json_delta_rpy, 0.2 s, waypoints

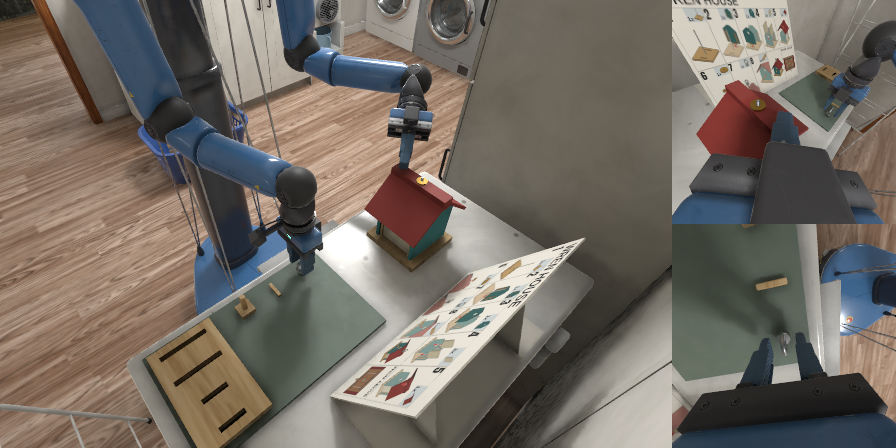R 480 -130 897, 0 0 -100, -100 8 0, 33. L 525 142 1054, 52 -77 -38, -83 -56 0, 0. Base. Camera 903 -462 1605, -47 49 -74, 71 71 2

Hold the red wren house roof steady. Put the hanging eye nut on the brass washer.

{"right": {"position": {"x": 0.0, "y": 0.0, "z": -6.3}, "rotation": {"roll": 0.1, "pitch": -0.5, "yaw": 0.1}, "grip": 0.00}, "left": {"position": {"x": -1.0, "y": 0.9, "z": -7.3}}, "base": {"forward": 0.1, "left": 0.1, "turn_left": 0.0}}
